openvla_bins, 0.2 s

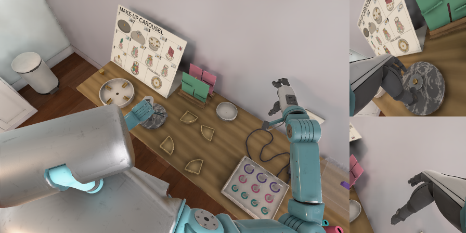R 374 -69 747, 7 -2 100, 15 -99 -3, 96, tips 15 -12 123, 21 106 124, 4 106 125. L -121 -25 1001, 0 47 88, 10 88 -47, 35, tips 15 -13 113, 15 -81 114, 6 -44 68. Base. Camera 923, 1 -47 -88

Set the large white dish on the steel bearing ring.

128 128 128 128 128 128 255 128 128 128 128 128 128 128 128 128 128 128 128 128 128 128 97 128 129 128 128 128 128 128 128 131 128 128 128
